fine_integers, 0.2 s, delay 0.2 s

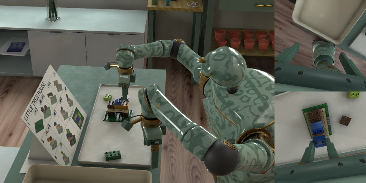R 451 -436 913, 0 0 -100, -28 -96 0, 30. L 462 164 1059, 0 0 -100, 0 -100 0, 110. Base. Camera 720 1307 2002, -16 -84 -52, -98 18 1
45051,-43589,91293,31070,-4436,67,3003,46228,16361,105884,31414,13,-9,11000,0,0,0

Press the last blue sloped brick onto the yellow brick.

44997,-43572,89624,31069,-4453,54,0,46228,16360,105880,31414,12,0,11000,-8,12,1
